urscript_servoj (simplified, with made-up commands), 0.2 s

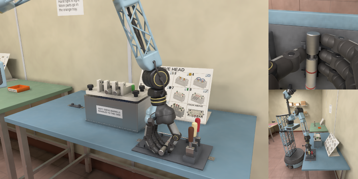R joints 28 59 -4 101 -9 14 -128, 630 -371 32, 4 -13 -99, -28 95 -14, 21, tips 0 -24 176, 30 21 178, 0 21 178, -30 21 178. Torso joints 606. Base. Camera 7 -876 486, 66 71 -26, 73 -68 -3
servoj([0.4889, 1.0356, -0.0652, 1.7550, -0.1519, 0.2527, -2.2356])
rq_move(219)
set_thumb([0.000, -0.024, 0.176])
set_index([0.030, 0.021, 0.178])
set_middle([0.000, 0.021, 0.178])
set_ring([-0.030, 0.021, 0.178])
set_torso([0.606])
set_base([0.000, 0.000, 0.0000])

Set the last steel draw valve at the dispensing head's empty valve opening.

rq_move(227)
set_thumb([0.000, -0.025, 0.176])
set_index([0.030, 0.016, 0.178])
set_middle([0.000, 0.016, 0.178])
set_ring([-0.030, 0.015, 0.178])
set_base([0.000, 0.000, -0.0002])
